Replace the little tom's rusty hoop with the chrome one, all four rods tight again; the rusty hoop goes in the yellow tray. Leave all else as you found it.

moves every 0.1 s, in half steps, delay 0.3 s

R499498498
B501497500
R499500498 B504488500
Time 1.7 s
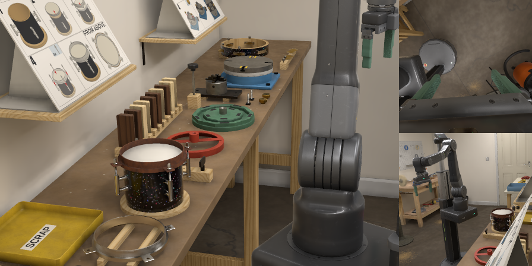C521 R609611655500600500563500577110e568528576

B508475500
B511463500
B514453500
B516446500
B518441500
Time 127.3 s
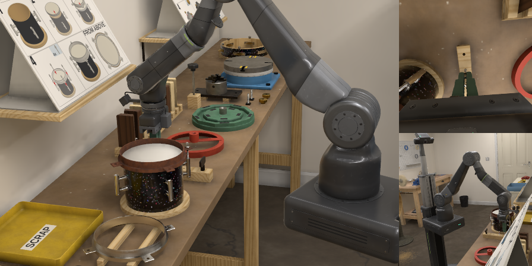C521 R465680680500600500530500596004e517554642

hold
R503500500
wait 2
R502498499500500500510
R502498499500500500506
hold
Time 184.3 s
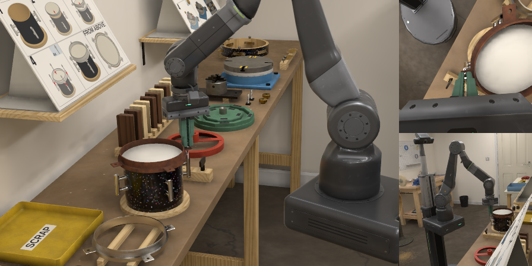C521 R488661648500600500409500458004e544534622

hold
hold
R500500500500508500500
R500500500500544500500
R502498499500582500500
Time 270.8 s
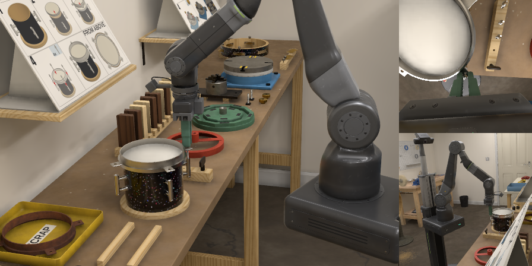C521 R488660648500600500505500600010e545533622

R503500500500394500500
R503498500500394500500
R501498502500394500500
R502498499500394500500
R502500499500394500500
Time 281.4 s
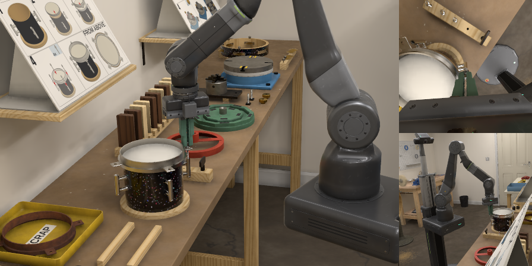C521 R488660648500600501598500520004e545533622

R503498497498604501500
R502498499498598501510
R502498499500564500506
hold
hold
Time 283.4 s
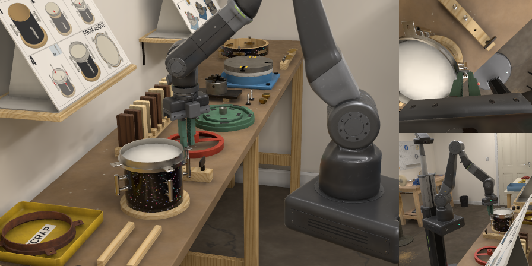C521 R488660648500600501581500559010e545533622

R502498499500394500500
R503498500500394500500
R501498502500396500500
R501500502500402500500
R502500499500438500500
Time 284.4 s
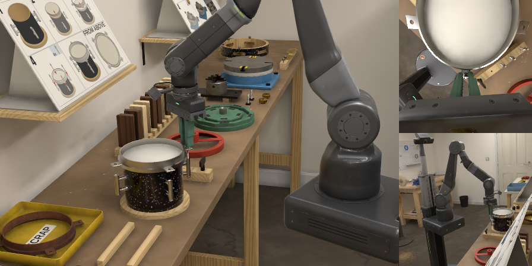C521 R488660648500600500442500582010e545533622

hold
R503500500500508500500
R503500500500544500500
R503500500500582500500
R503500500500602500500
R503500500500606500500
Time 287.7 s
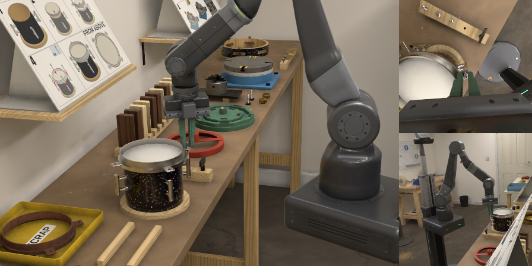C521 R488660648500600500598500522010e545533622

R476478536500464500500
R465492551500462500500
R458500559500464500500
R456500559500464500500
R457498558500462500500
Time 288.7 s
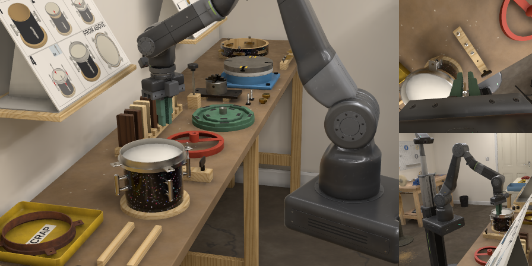C521 R472653670500600499571500570010e537538631

R487550522501464502500
R495562510501466502500
R500564503501470502500
R500558500501476502500
R503544497500486500500
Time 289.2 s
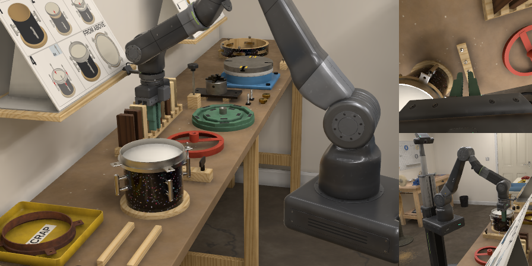C521 R465662680500600499543501590010e527546638

R504532499
R503522500
R503516500
R502508499
hold
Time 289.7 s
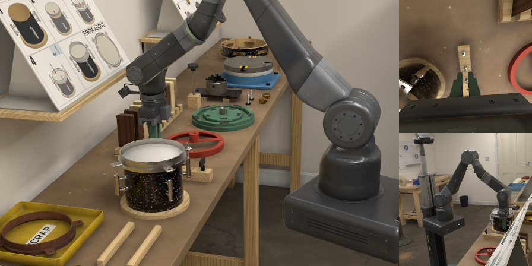C521 R465675680500600500529500596010e520552641

hold
hold
R502508499
R502518499
R503524500
R504522499
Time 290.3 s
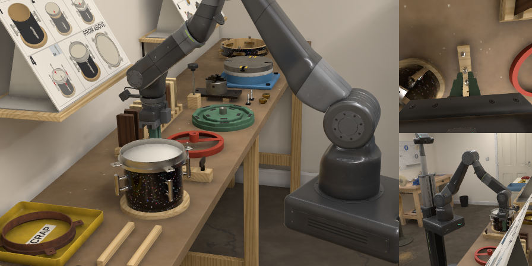C521 R465677680500600500530500596010e519553642

R504516499
R502510499
hold
hold
R503498500501500502490
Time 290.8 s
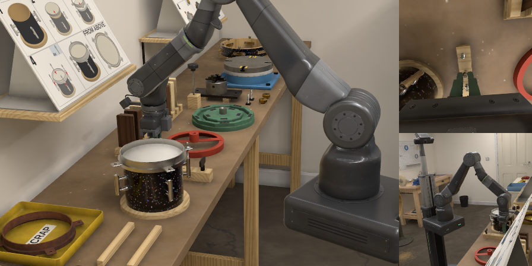C521 R465682680500600500530500596010e516556643

hold
hold
hold
hold
hold
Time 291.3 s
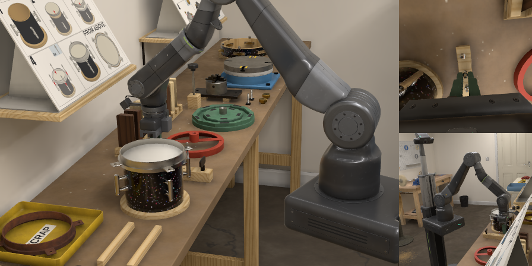C521 R465683680499600500530500596005e516556643

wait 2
R502488499
R502476499
R503462500
R503450500
R503428500
R502408499
R502394499
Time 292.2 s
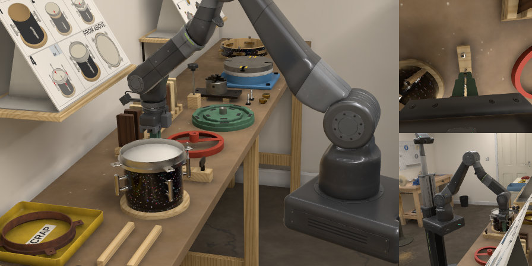C521 R465679680499600500530500596004e518553642

R500392497
R495400478
R485416455
R475450427
R466482405
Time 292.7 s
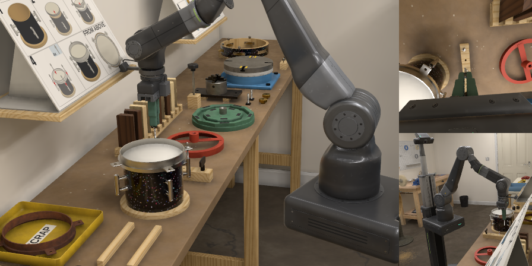C521 R465654680499600500530500596004e529544637

R463498395
R464498396
R464498396
R464498396
R464498399
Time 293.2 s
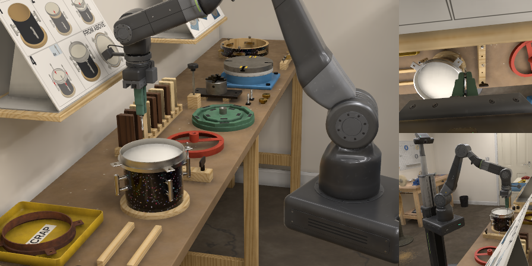C521 R457643660500600501530500596004e532540626

R468498407
R475506421
R482514442
R491516471
R499516490
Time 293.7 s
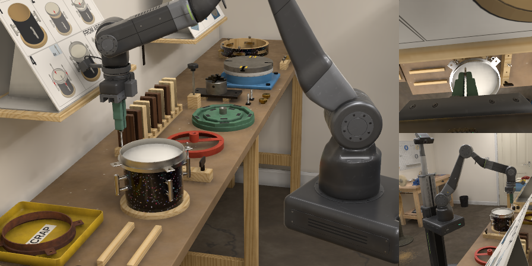C521 R447643633500600501530500595004e528542615

R503516500
R503512500500500500500
hold
R503500500
hold
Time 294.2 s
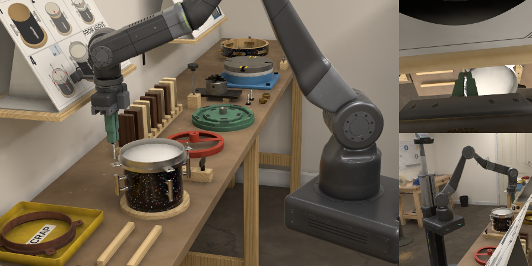C521 R444647625499600500530500596004e525544612

hold
R504500502
R504504502
R506508500
R504510499
R503510500
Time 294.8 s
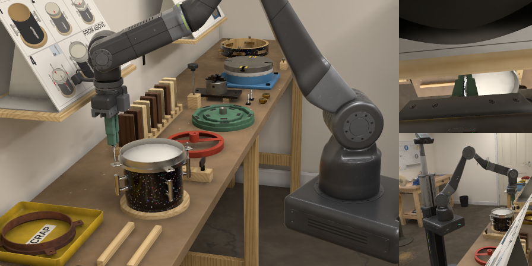C521 R444649625500600500530500595004e524545612

R501508502
R503508500
R503510500
R503510500
R501510502
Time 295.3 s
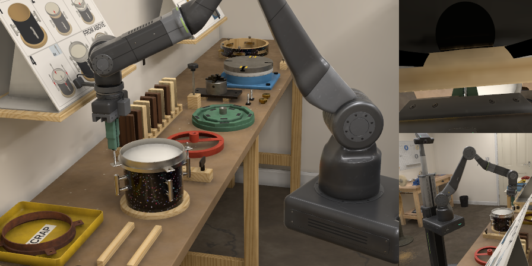C521 R444652625500600500530500595004e523545612

R501508502
R503508500
R503508500
R503510500
R503510500
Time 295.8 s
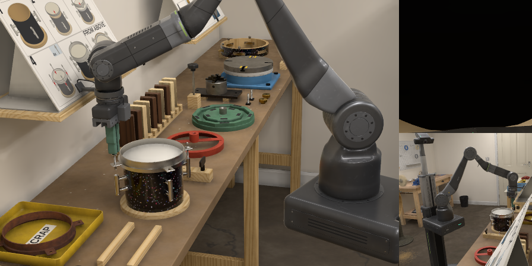C521 R444655625500600500530500595004e521546612

R503510500
R503510500
R503510500
R503510500
R503510500
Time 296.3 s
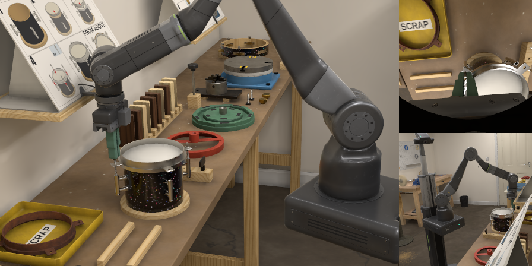C521 R444658625500600500530500595004e520547612

R501506502
R503498500
hold
hold
hold
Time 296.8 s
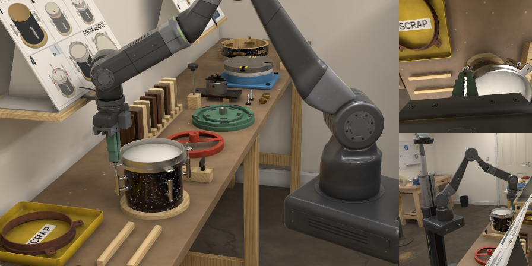C521 R444660625500600500530500596004e519548612

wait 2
R503498503500544500500
R503498503500588500500
R503498503500604500500
R503498500500606500500
R503498500500606500500
R503498500500606500500
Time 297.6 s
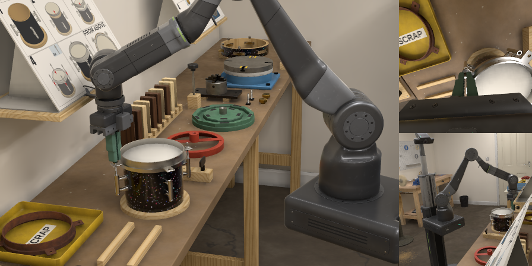C521 R444660625500600500558500582004e519548612

R503498500500606500500
R504498502500598500510
R503498503500562500506
hold
R503498500
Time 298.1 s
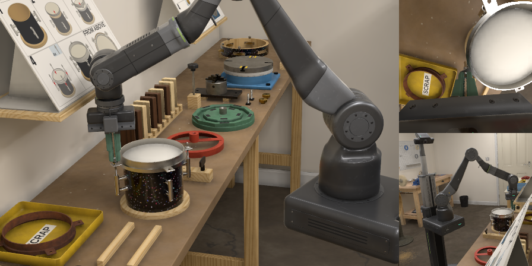C521 R444660625500600500600500497004e519548612

R504498499501500502500
hold
R503498500500492500500
R500498500500456500500
R501498502500418500500
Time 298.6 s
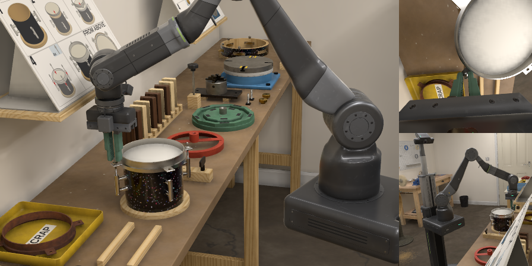C521 R444660625500600500595500470010e519548612

R503498500500398500500
R503498500500394500500
R503498500500394500500
R503498500500394500500
R503498500500394500500
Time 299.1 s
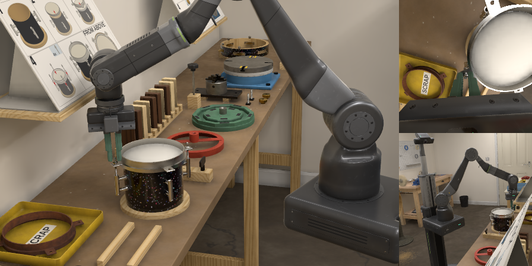C521 R444660625500600500598500520010e519548612

R503498500500396500500
R503498500500396500500
R503498500500394500500
R503498500500394500500
R503498500500394500500
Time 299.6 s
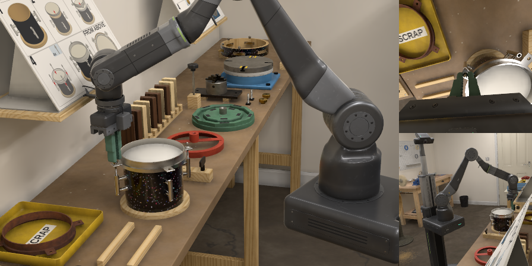C521 R444660625500600500537500593010e519548612

R503498500500394500500
R503498500500394500500
R503498500500394500500
R503498500500402500500
R503498500500438500500
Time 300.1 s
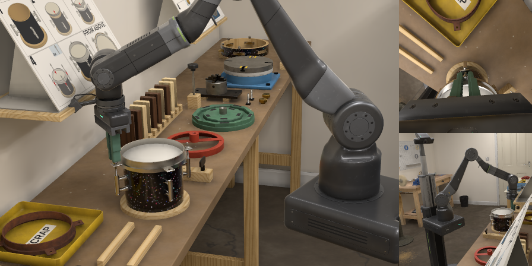C521 R444660625500600500443500582010e519548612

hold
hold
R503498500500500500490
hold
hold
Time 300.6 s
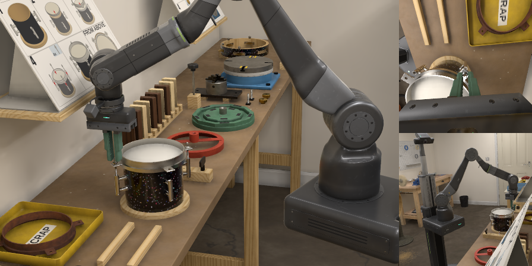C521 R444659625500600500404500530010e519548612

hold
R502500499500508500500
R502500499501544502500
R502500499500582503500
R502500499498602501500
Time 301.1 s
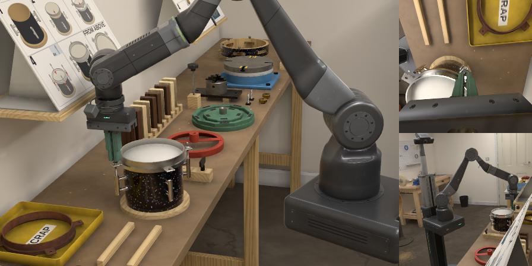C521 R444659625501600500404501529004e519548612

R501500502500606500500
R501500502500606500500
R500500500498608501500
R500500500498608501500
R501500502500606500500
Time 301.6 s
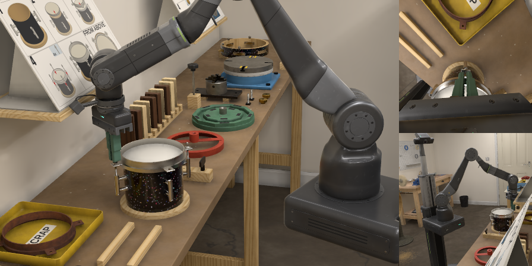C521 R444659625500600500446500584004e519548612

R501500502501606502500
R501500502501606502500
R501500502500606500500
R501500502500606500500
R501500502501606502500
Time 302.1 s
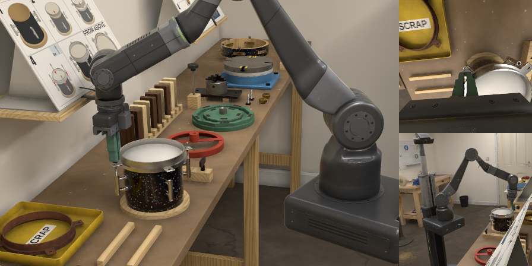C521 R444660625500600500540500592004e519548612

R501500502501606502500
R501500502498606501500
R501500502498598501510
R501500502501562502506
hold
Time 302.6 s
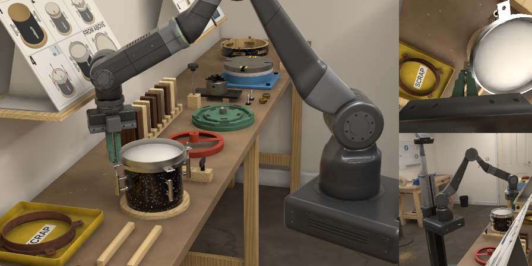C521 R444660625501600501599499517004e519548612

R501500502500504500500
hold
hold
R504496502501492502500
R503496500500456500500
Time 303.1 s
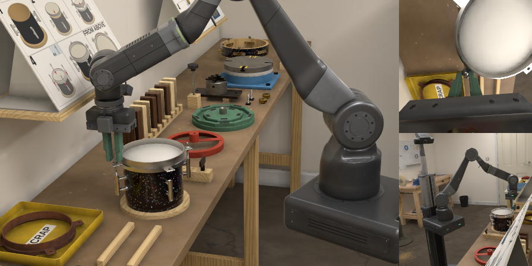C521 R444660625501600500595500470014e519548612

R504498499500416500500
R503500500500398500500
R503498500498394501500
R503498500500394500500
R503498500500394500500
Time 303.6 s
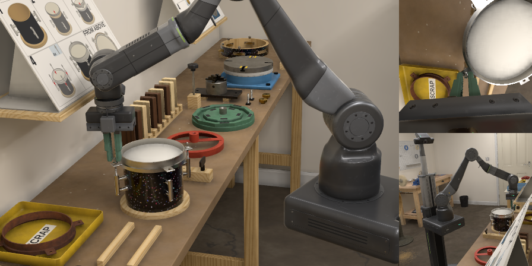C521 R444660625500600501600500501010e519548612

R503498500500394500500
R503498500500396500500
R503498500500396500500
R503498500500394500500
R503498500500394500500
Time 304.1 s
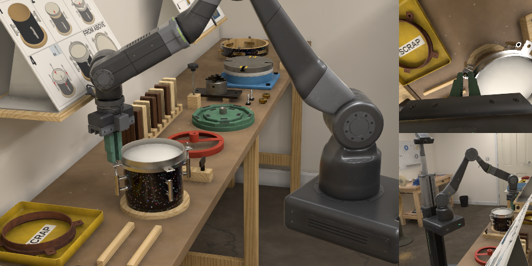C521 R444660625500600500554500584010e519548612

R503498500500394500500
R503498500500394500500
R503498500500394500500
R503498500500394500500
R503498500500402500500
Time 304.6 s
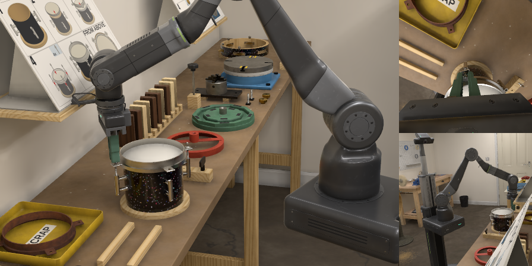C521 R444660625500600500461500592010e519548612

R503498500500438500500
hold
hold
R503498500498500501490
hold
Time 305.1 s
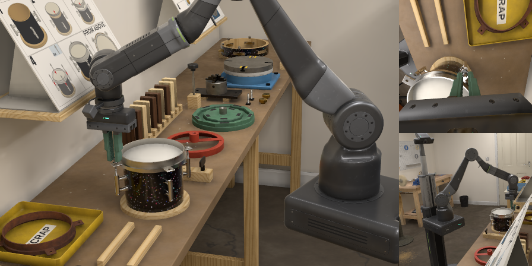C521 R444660625500600500405500531010e519548612

hold
hold
hold
hold
hold
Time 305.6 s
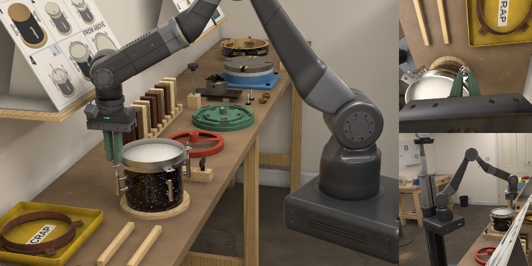C521 R444660625500600499404500529010e519548612

hold
R501498502500544500500
R501498502500588500500
R501498502500604500500
R501498502500606500500
R501498502500606500500
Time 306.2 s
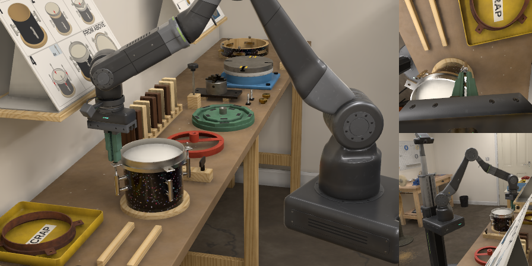C521 R444660625500600499413500549004e519548612

R501498502500606500500
R503498500500606500500
R503498500500606500500
R503498500500606500500
R501498502500606500500
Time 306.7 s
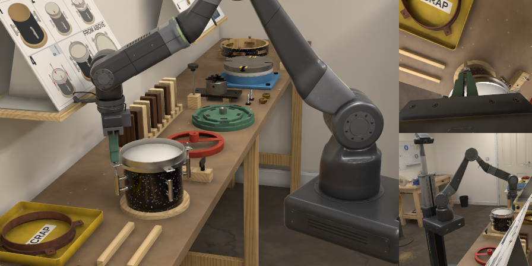C521 R444660625500600500492500600004e519548612

R501498502500606500500
R501498502500606500500
R503498500500606500500
R503498500500606500500
R503498500500606500500
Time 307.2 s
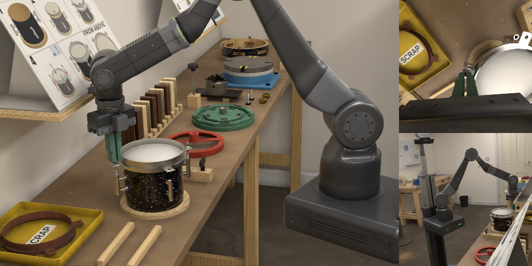C521 R444660625500600500579500562004e519548612

R501498502500598500510
R501498502500562500506
hold
hold
hold
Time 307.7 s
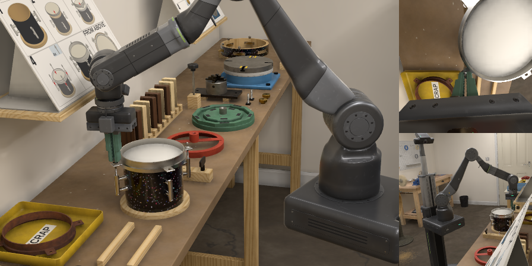C521 R444660625501600500597499474004e519548612

hold
R504498499500494500500
R504498499500458500500
R503498500500416500500
R503498500498398501500
R503498500498396501500
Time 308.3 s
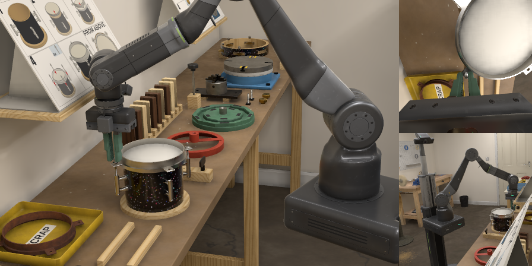C521 R444660625501600500596499472010e519548612

R503498500500394500500
R503498500501394502500
R503498500500394500500
R503498500500394500500
R501500502500394500500
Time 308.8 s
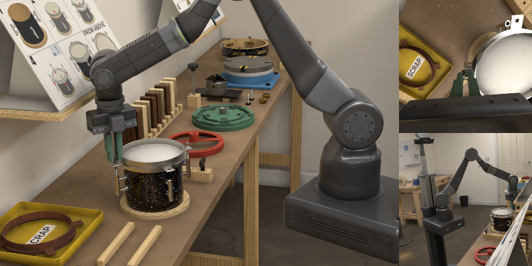C521 R444660625500600500583500556010e519548612

R503498500500394500500
R503498500500394500500
R503498500500394500500
R503498500500396500500
R503498500500396500500
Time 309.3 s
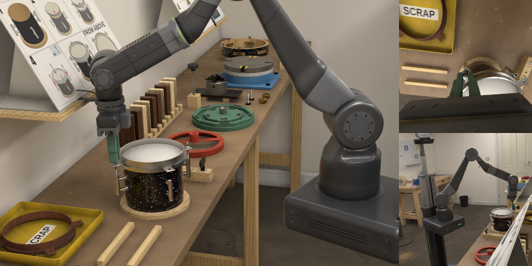C521 R444660625500600500499500600010e519548612

R503498500500394500500
R503498500500400500500
R503498500500438500500
R503498500498478501500
hold
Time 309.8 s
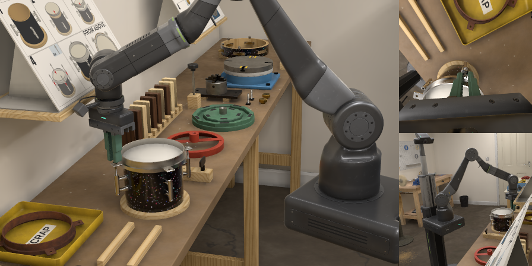C521 R444660625500600500416500555010e519548612

R503498500500500500490
R503498500
hold
hold
hold
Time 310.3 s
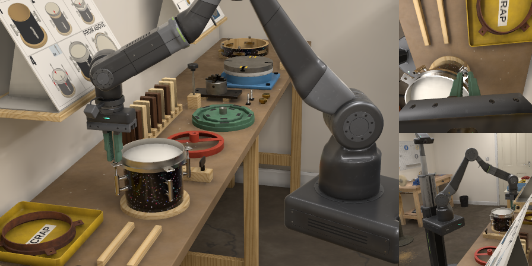C521 R444660625500600499404500529010e519548612

hold
R501498502501508502500
R501498502501544502500
R501498502501582502500
R501498502500602500500
